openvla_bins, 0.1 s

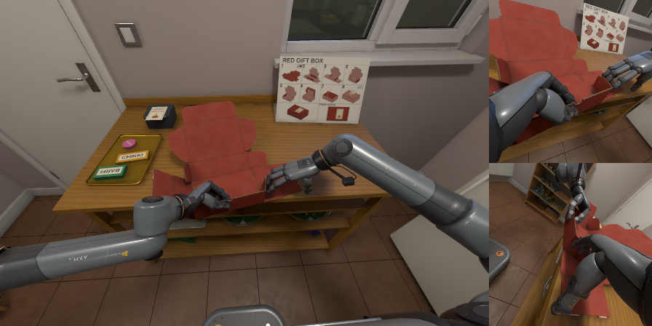R 148 91 618, -14 68 72, -99 -10 -10, 96, tips 17 -20 118, 30 112 120, 6 113 122, -19 113 117. L -57 123 572, 73 47 49, 4 69 -72, 0, tips 18 -38 123, 24 -52 124, 6 -51 124, -13 -49 120. Base. Head -4 47. Camera 1404, 0 -68 -73

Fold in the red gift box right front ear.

115 131 125 128 127 127 255 128 128 128 128 128 128 128 128 127 128 128 128 128 128 128 128 128 128 0 128 128 128 128 128 128 128 128 128 128 128 128 128 128 128 128 128
